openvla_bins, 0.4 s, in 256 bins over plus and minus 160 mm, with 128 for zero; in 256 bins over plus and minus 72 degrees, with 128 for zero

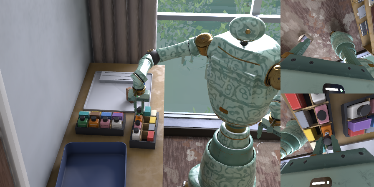R -6 89 2016, 0 81 58, -99 -6 8, 26. L 591 221 1671, 0 82 57, -66 -43 62, 110. Base. Camera 1352, 0 -82 -57

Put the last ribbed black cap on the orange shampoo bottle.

127 137 128 128 128 127 50 128 128 128 128 128 128 255 128 128 128
